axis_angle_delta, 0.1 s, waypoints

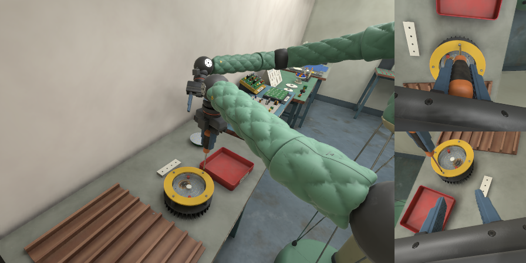R 834 -241 266, 8 70 -71, 99 -10 0, 50. L 782 -53 230, 0 0 -100, -69 73 0, 27. Base. Camera 841 551 658, -2 -85 -53, -100 -3 9

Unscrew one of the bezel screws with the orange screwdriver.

right position: 0.0 0.1 0.0; rotation: 0.37 -0.78 0.50 0.2
left position: 0.1 -0.1 0.0; rotation: 0.01 0.01 -1.00 5.8; gripper: 0.0
base: 0.0 0.0 0.0
